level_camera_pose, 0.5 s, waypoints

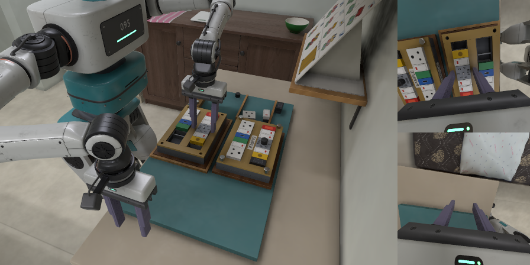R -149 557 348, 0 100 0, -93 0 37, 56. L 15 575 723, 0 100 1, -93 0 37, 56. Base. Camera 658, 0 64 77, 100 0 0
R463639337500600500407500537056 L504644431500600501407500537056 B500500500

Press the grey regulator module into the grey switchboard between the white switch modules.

L504641431500600500407500537020
